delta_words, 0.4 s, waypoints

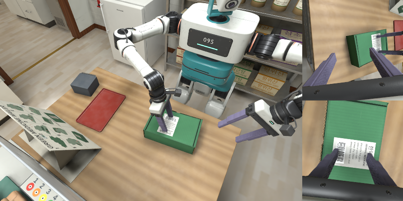R 52 731 461, 23 97 -10, -38 -1 -92, 76. L 282 619 340, -58 81 11, -74 -58 33, 90. Base. Camera 1620, -3 77 63, 100 4 0

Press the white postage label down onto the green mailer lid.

R left 1 up 9 away 1 tipaway 0 open 1 L down 1 near 1 tipaway 0 B500500500
